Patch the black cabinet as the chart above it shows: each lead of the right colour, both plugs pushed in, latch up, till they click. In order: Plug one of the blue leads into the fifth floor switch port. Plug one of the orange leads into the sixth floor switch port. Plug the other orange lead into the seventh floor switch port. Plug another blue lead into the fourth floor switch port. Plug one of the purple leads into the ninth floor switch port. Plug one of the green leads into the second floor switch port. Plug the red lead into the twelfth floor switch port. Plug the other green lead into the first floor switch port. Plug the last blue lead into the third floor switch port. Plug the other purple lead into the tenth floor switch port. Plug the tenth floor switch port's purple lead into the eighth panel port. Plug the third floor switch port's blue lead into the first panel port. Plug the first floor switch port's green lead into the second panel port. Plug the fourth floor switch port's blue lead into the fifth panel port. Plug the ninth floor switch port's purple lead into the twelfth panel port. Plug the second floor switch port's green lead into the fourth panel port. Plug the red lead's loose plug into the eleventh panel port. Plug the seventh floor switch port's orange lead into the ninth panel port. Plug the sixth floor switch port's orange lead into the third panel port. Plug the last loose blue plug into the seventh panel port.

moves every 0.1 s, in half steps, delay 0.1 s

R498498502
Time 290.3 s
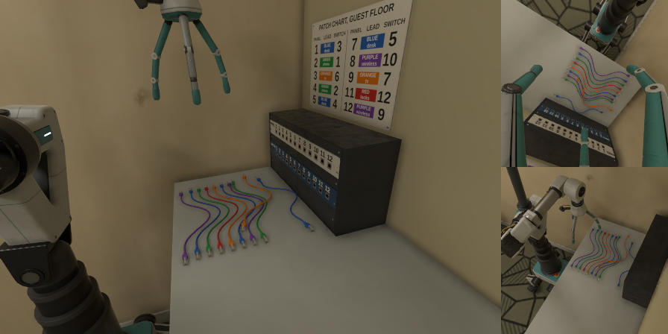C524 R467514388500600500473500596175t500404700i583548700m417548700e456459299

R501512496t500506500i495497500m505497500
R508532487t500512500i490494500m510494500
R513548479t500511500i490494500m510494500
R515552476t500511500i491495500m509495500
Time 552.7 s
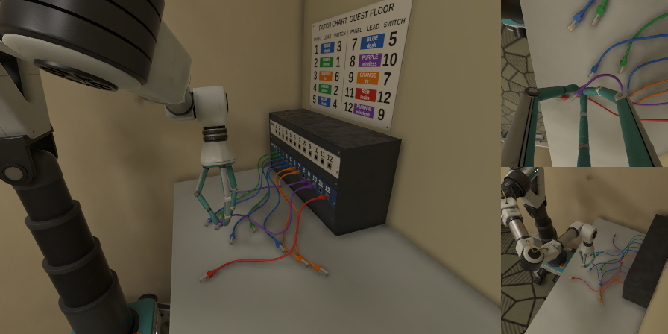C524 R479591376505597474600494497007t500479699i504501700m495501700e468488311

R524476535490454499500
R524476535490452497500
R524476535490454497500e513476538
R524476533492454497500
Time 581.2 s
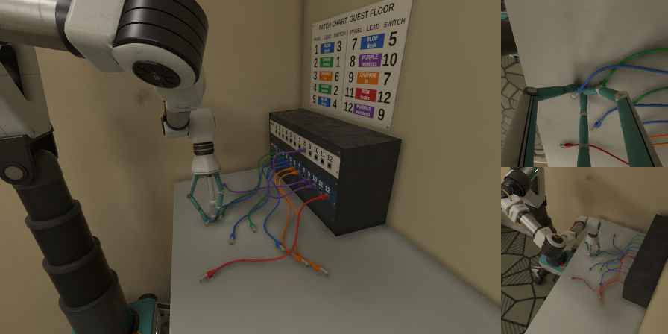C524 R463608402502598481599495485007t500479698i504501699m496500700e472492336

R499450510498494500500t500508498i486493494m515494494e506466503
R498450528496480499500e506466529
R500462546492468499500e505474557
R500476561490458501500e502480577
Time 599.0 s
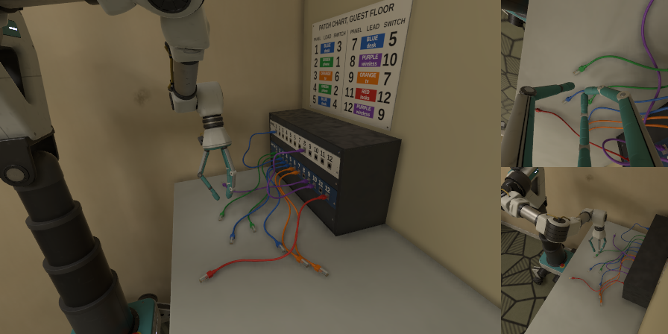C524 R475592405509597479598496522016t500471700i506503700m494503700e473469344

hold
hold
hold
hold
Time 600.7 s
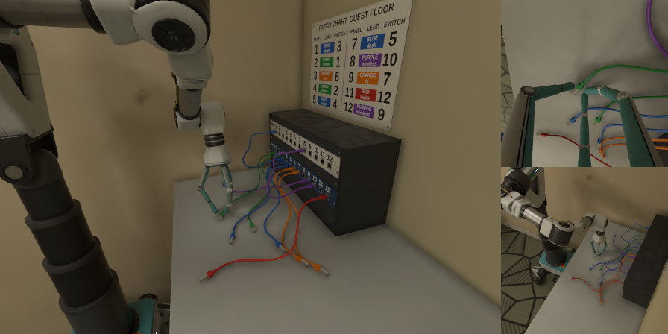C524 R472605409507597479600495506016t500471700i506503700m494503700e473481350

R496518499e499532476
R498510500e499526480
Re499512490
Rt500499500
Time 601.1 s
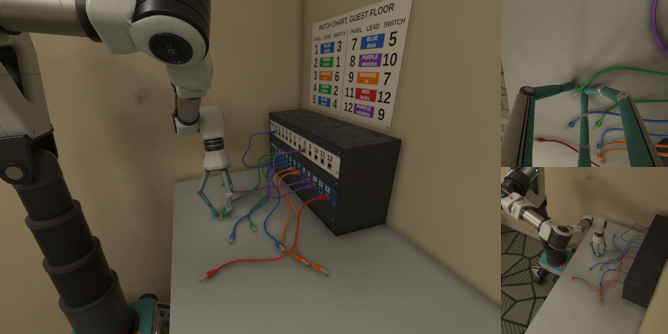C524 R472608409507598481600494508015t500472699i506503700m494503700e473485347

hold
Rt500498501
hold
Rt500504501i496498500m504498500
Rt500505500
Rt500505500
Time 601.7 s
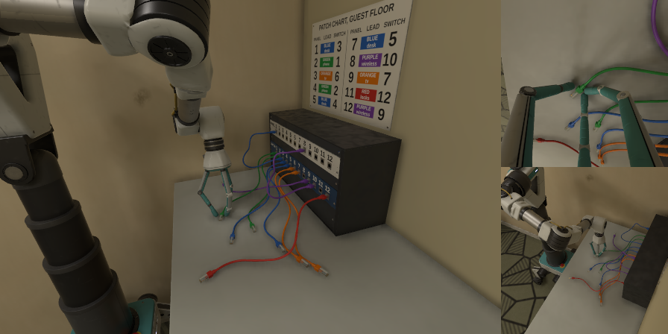C524 R472608409507598481600495508013t500473700i505502700m495502701e473485347

Rt500506500m503499499
Rt500505500
Rt500501500i496499499m505498498
Rt500506498i490495496m512494495
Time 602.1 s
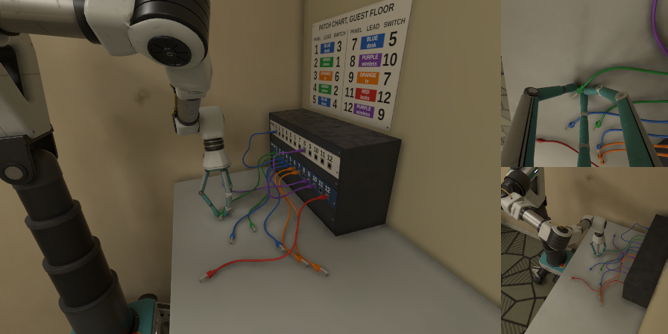C524 R472608409507598481600495508010t500478700i505502700m495502701e473485347

Rt500511496i483491492m518491491
Rt500514495i479489490m522489489
hold
hold
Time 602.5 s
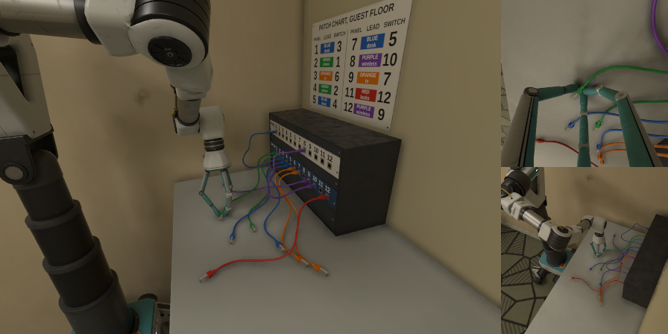C524 R472608409507598481600494508006t500479698i504501700m496500700e472485347

R498494500
R498486500
R497466504500498500500t500510498i483491492m518491492
R497448510498492500500t500508498i485493493m515493493
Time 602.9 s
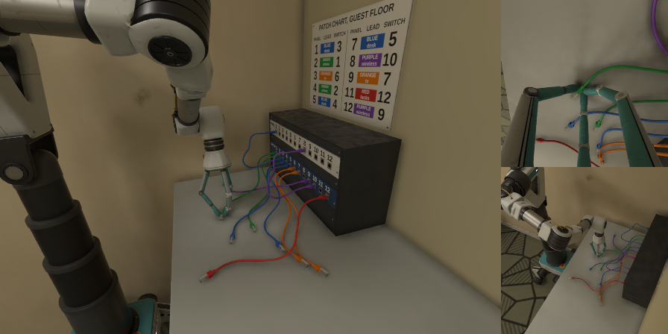C524 R472607409507598481600494508006t500479698i504501700m496500700e473484346

R493448525494480499500i485493494
R491460539490466499500
R489474551488458496500e493482566
R489478555488454496500e491484571
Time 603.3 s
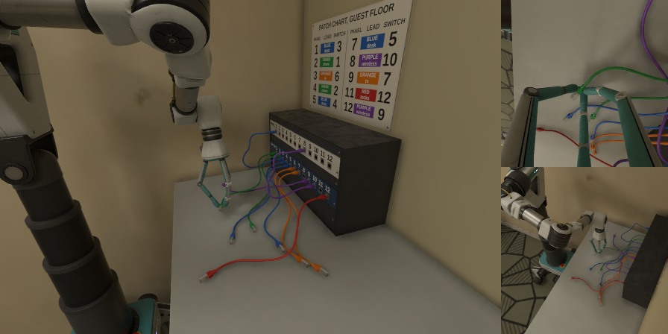C524 R472600413510597479598494521007t500479699i504501700m496501700e472480353

R491476555489454494500e489480571
R489474553489454494500
R489468553489454492500
R489462553489454492500
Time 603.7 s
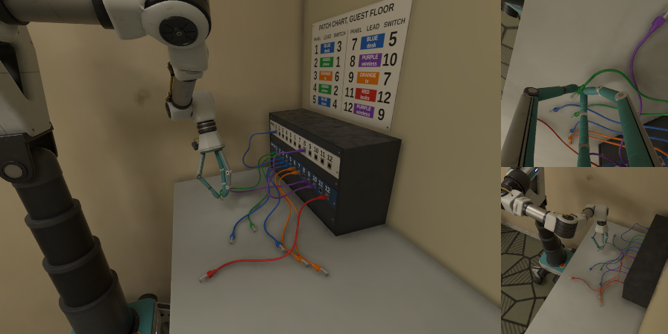C524 R471596422519595477588494547007t500479699i504501700m496501700e470476364

R491454553489452492500
R491448551491452493500
R491446551491452491500
R491446551491454491500e485456538
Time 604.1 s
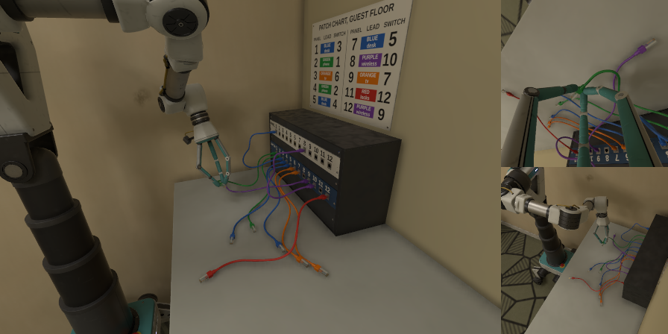C524 R470588431529593478572494570007t500479699i504501700m496501700e468471372

R494446550491454489500e483456538
R495450550493454489500e484458532
R496454548493454489500
R500456546495454489500
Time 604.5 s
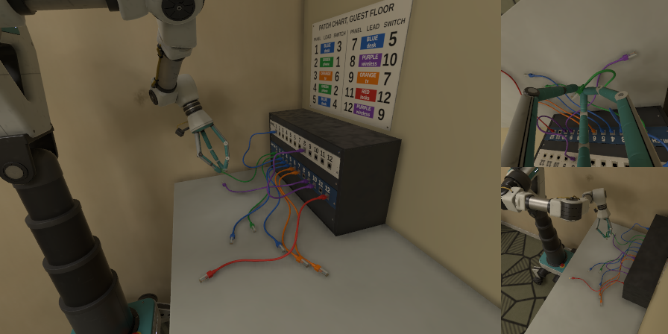C524 R470579440541590484549494587007t500479699i504501700m496501700e465464379

R502458547496452487500
R504460545498452488500
R506460543498454488500
R511462542498454488500e494466499
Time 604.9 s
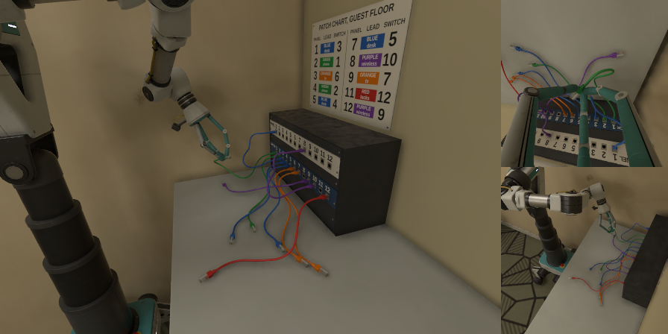C524 R472572448550586494523493597007t500479699i504501700m496501700e463458381

R517462539500454488500e495464495
R522464535500452486500
R526462532502452486500
R528464530502452488500
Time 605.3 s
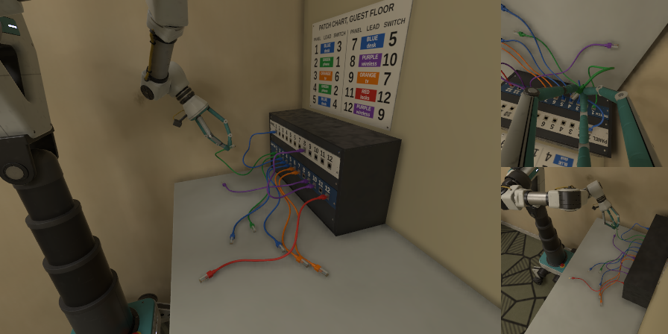C524 R475566456556582508495493600007t500479699i504501700m496501700e463452379

R537466529504454488500
R546470530503454490500e522500442
R567478531503454490500e532530428
R585488531503454492500e537552416
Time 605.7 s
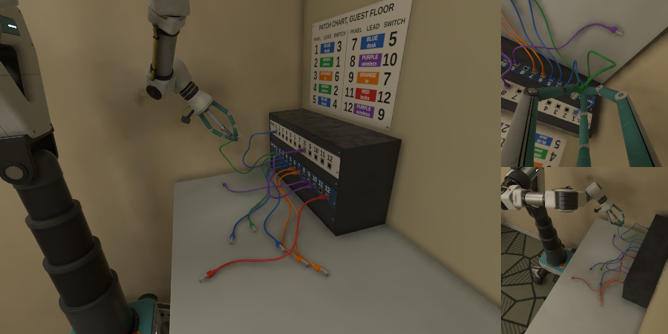C524 R481561461557579523471493595007t500479699i504501700m496501700e464450374

R601498529503456496500e535566416
R607506528502460498500e527564429
R602512525502468498500e518556454
R590518522500478498500e509540481
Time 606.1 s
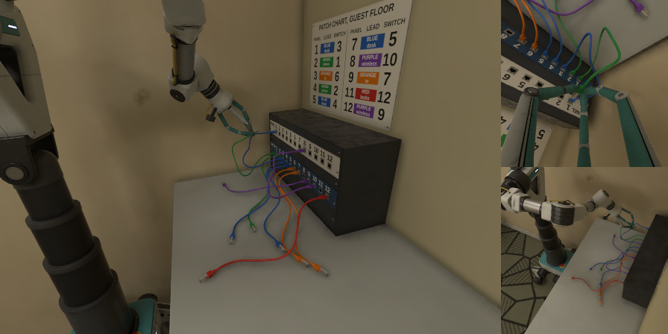C524 R499560468550577539445493583007t500479699i504501700m496501700e471461359

R572522520500488498500e507546493
R554522517e504550497
R533514512e505542495
hold
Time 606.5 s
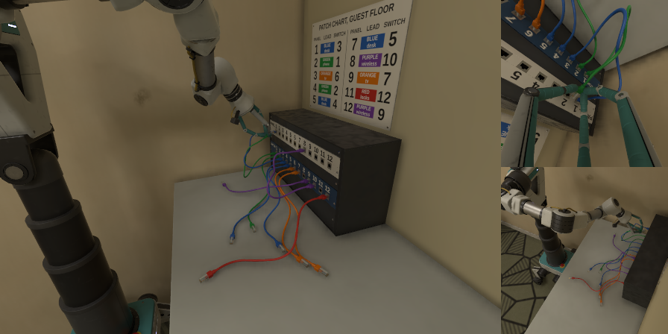C524 R511564471547577543439493579007t500479699i504501700m496501700e472468358

hold
R496500501500500500500
R496500501
hold
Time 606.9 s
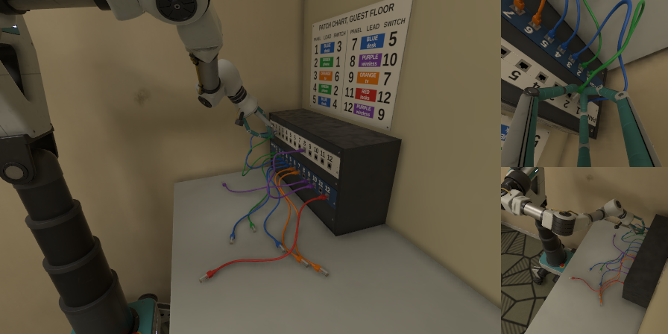C524 R512565472547577543439493579007t500479699i504501700m496501700e472469358

hold
R504496503501502504500
R510496503501502508500
R514496504501502508500
R510500501
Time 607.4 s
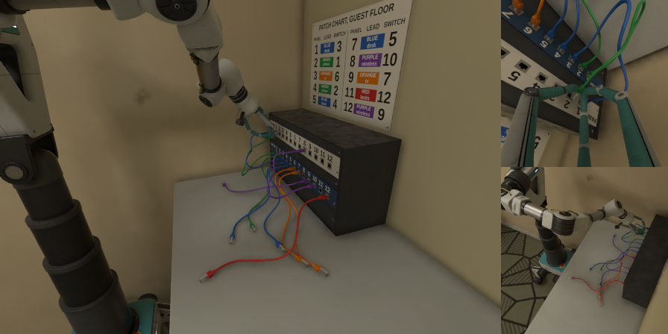C524 R514564472545578543440491579007t500479699i504501700m496501700e472468358

R506504499
R505506495
R503506494
hold
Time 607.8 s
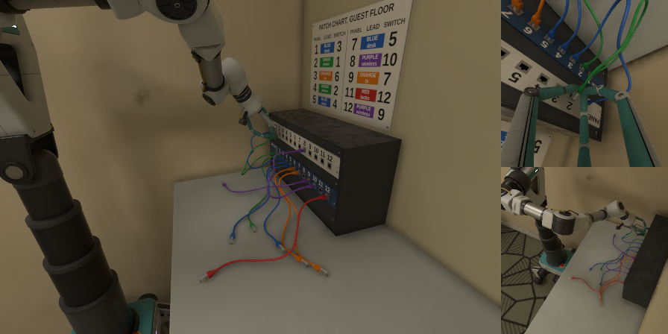C524 R515565471544579543440490579007t500479698i505501700m497501700e472469358

hold
hold
R499494504495506509500
R503492506491512521500
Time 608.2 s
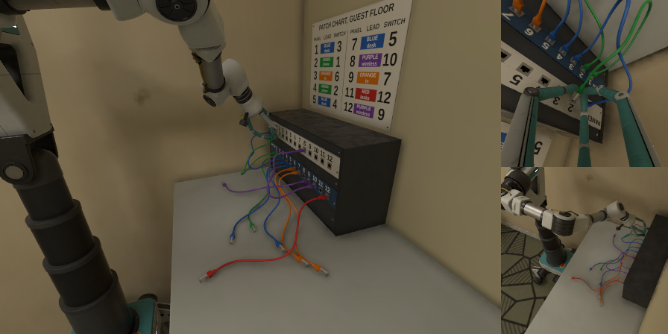C524 R515566471544579543440490579007t500479698i505501700m497501700e472469358

R505488511488518527500t500509498i483492493m516492493
R504488513488520529500t500508498i484493493m515492493
R502490512493520523500t500509498i483492492m515491493e486482547
R500490512496522516500t500510497i481491491m517490492
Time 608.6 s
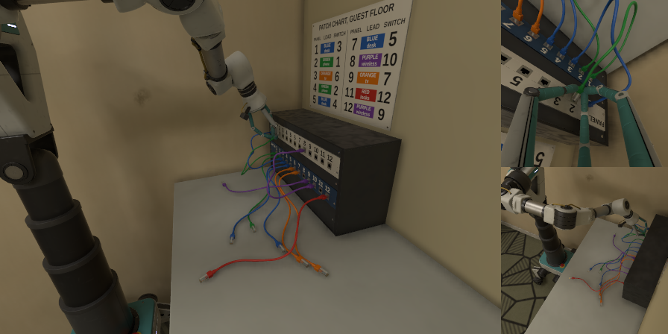C524 R516565472535587534450487586007t500479698i506501700m498501700e469463367

R500488512501526508500t500512497i479490490m518489491
R502484512501526504500i478490490m519489491
R503486510502520500500
R503488510498510498500
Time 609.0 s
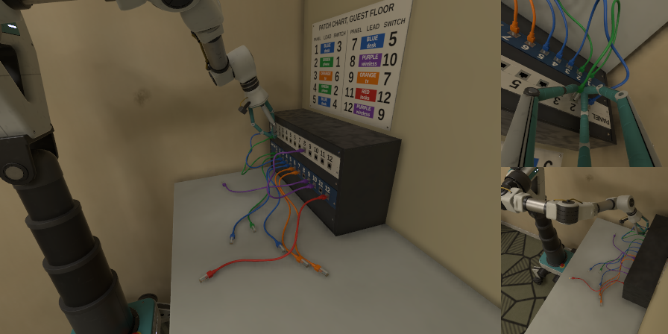C524 R516563473534589529464484592006t500479699i506501700m499501700e468462371

R505492509499506496500t500513496
R505494509501506494500
R507494507501506492500
R507494507501506492500
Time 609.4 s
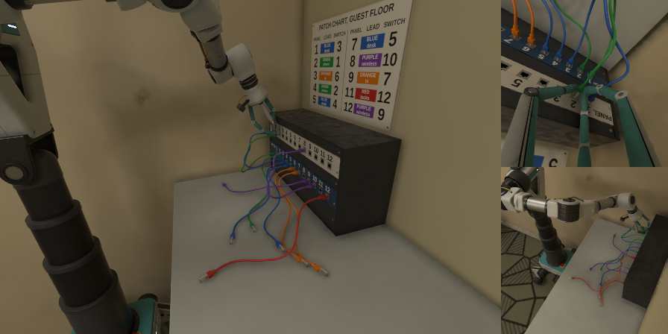C524 R516563474536589527467485593006t500479698i506501700m498501700e467462372

hold
hold
hold
Rm519490490
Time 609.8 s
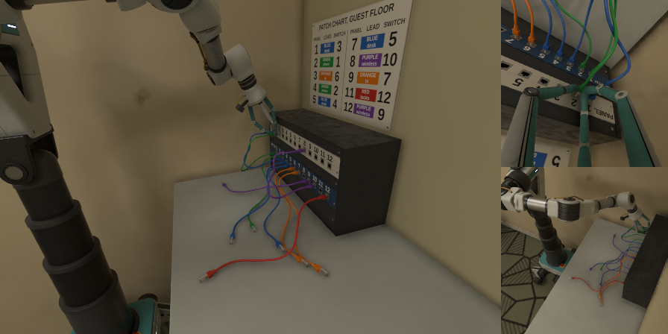C524 R517562474539588526470486594006t500479698i506501700m498501700e467462373

hold
hold
Rt500495500i500503499m496503500
Rt500495499
Rt500495499
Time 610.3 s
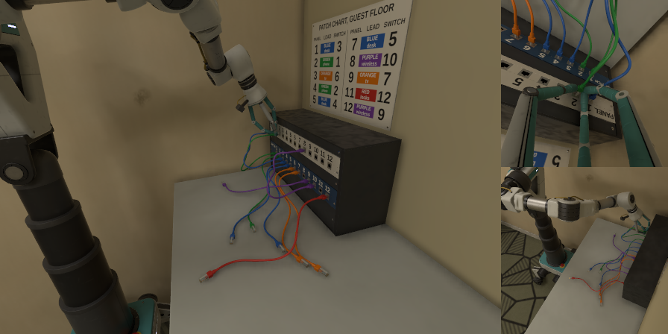C524 R518562474540588526470486594011t500476698i507503700m497502699e467462373

Rt500494500m497502500
Ri498500500m495503501
Rt500498501m494503501
Rm493503501
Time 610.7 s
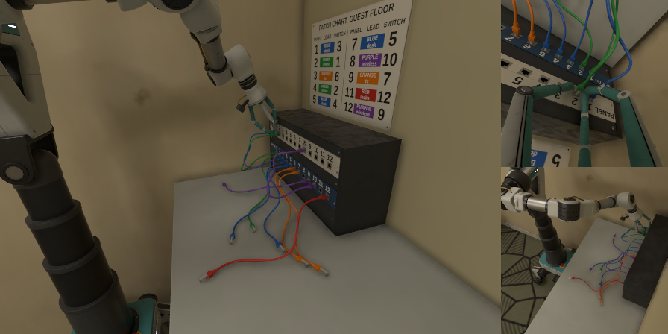C524 R518562474540588526469486594016t500470698i507503700m495503699e467462373

Rm493502501
Rm493502502
hold
Rm494501502
Rm494501502
Rm495500502
hold
R496498499496496499500t500503501i496498500m504498500
R488500498490490499500
R478502495482484500500t500503500
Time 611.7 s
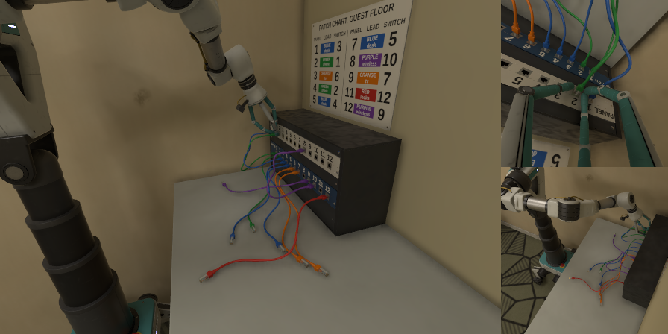C524 R517562474540588526468487594014t500472699i505503700m495502701e467462373

R469504492476480499500t500505500i497499499m503499499
R471502492478482499500
Rt500504501
R490500499492496499500t500504500
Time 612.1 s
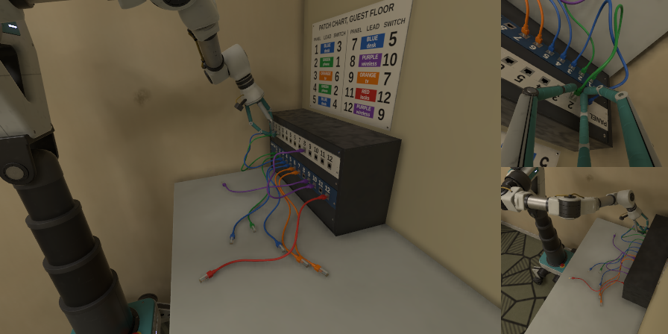C524 R514563472538590520459497591010t500477699i505502701m495502701e466461376

Rt500505500
Rt500506500
Rt500505500
Rt500503499i492497497m508497497
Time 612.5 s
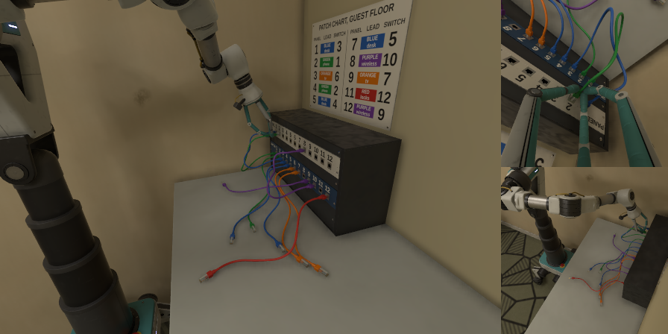C524 R513563472538591518458500591006t500483700i505502701m495502701e465460377

R498498500t500518493i474486487m526486487
Rt500523490i468482482m532482482
R498498500t500518493i474486486m526486486
Rt500518493i473487486m527486486
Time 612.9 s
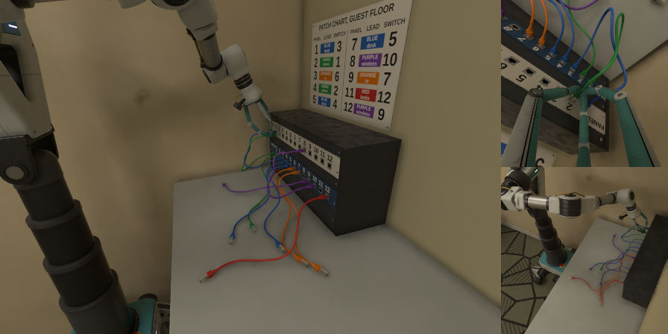C524 R513563472538591518458500591002t500485699i504500700m497500700e465460377

R500498502t500519493i472486486m528486486
R502498502t500520493i471486485m529485485
R504498503t500521492i470485484m530485484
R506496503t500525490i465483480m534482480
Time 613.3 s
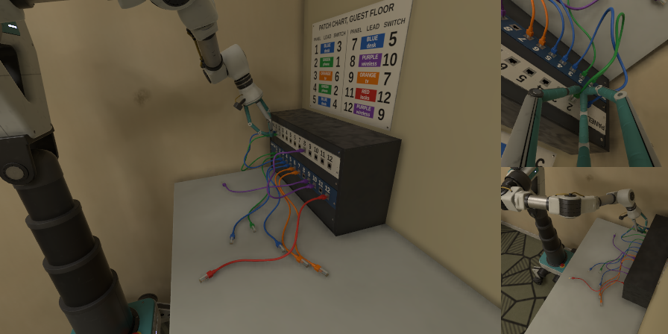C524 R513563472538591518458500591002t500485699i504500700m497500700e465460377

R510496503t500529488i461480476m539479476e497500506
R513496506t500532485i457478472m543477472
R517496506t500536483i453475468m546475468
R521496507t500538482i450474465m549473465
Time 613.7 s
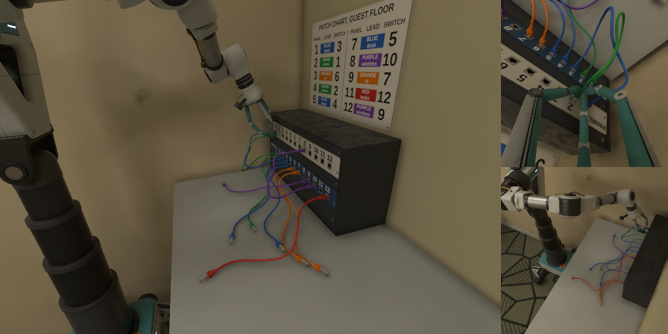C524 R514563472538591517458500591001t500486698i504500699m498500699e465460378

R523494507
R525494507
R529492510
R523494509
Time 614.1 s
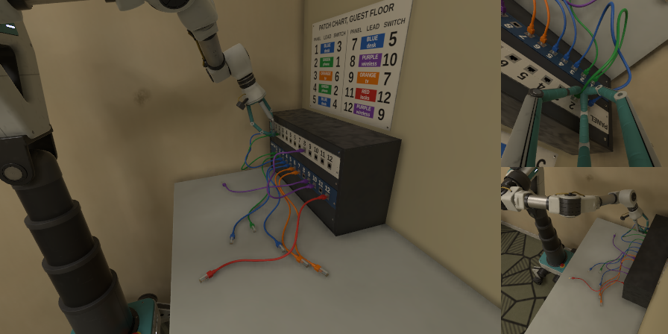C524 R516563472537591517458500591000t500486698i504500699m498500699e465461378

R521492507
R518494504
R512494504
R506496501
